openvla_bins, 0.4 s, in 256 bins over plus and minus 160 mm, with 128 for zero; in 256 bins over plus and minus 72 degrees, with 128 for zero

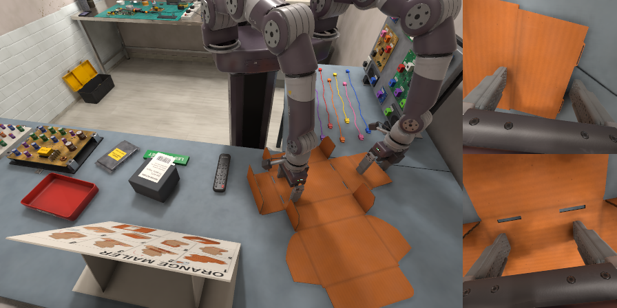R 195 114 755, 1 66 75, -24 -72 65, 94. L 520 52 798, -7 67 74, 97 -13 21, 94. Base. Camera 659, -2 -66 -75

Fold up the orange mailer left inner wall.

128 128 129 128 128 128 254 122 131 130 127 127 128 254 128 128 128
